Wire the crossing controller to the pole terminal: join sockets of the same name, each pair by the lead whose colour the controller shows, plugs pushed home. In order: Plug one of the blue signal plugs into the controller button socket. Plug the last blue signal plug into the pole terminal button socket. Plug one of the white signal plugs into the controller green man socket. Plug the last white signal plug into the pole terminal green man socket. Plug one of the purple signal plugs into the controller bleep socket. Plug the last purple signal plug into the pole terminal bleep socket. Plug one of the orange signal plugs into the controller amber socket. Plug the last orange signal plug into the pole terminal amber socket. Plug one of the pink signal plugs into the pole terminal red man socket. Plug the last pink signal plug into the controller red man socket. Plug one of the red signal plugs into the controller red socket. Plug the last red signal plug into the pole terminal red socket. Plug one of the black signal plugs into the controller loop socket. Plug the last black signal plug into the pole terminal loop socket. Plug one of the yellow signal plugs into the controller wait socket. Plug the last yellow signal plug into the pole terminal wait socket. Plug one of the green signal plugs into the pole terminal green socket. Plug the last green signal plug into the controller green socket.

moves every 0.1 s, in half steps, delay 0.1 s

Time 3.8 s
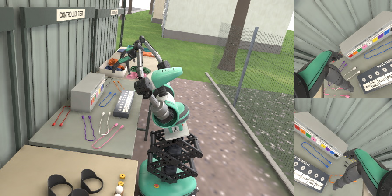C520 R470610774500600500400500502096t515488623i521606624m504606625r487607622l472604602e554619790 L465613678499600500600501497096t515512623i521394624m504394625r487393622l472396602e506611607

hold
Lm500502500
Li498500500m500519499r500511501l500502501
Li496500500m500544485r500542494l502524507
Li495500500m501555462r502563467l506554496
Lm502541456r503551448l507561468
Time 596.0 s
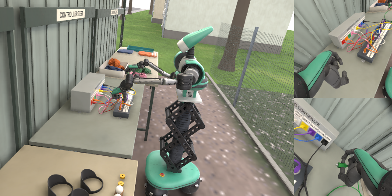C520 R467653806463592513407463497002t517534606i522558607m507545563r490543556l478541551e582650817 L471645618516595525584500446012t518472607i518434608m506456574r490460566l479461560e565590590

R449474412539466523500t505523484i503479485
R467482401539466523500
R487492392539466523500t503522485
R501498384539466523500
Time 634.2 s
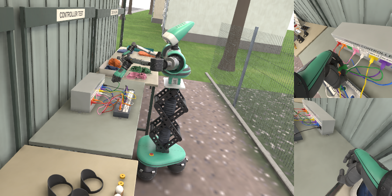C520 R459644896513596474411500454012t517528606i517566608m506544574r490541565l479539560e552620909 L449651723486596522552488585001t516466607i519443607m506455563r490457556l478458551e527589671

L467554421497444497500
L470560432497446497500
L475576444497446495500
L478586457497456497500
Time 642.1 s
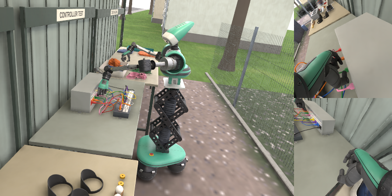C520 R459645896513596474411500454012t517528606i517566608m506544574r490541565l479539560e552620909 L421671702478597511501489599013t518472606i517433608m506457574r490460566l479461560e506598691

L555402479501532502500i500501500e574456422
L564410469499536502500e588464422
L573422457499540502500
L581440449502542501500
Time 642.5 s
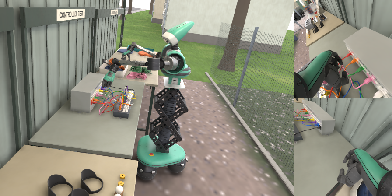C520 R459644896513596474411500454012t517528606i517566608m506544574r490541565l479539560e552620909 L433652697478596516525489596012t518472606i518434608m506457574r490460566l479461560e521589675

L585450441501544502500
L586454440501544502500
L578460446501540502500
L566466453501536502500
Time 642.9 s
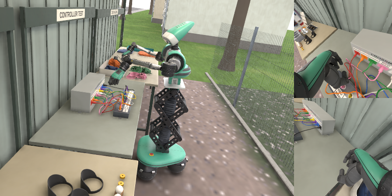C520 R459645896513596474411500454012t517528606i517566608m506544574r490541565l479539560e552620909 L450641685483596523553489584012t518472606i518434608m506457574r490460566l479461560e548592661

L546476466499526502500
L528486478500516500500
L513494491
hold
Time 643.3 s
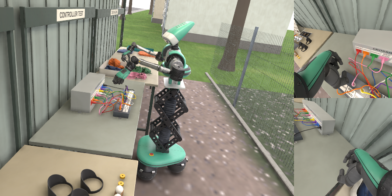C520 R459644896513596474411500454012t517528606i517566608m506544574r490541565l479539560e552620909 L459637679485596526566490574012t518472606i518434608m506457574r490460566l479461560e564597659

hold
hold
hold
hold
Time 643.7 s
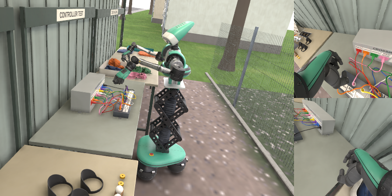C520 R459645896513596474411500454012t517528606i517566608m506544574r490541565l479539560e552620909 L459637679486596526566490574012t518472606i518434608m506457574r490460566l479461560e565597659

hold
hold
hold
hold
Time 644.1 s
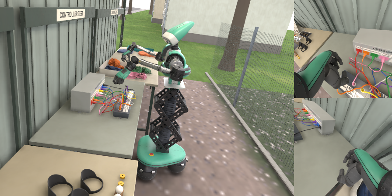C520 R459645896513596474411500454012t517528606i517566608m506544574r490541565l479539560e552620909 L459637679486596526566490574012t518472606i518434608m506457574r490460566l479461560e565597659

done
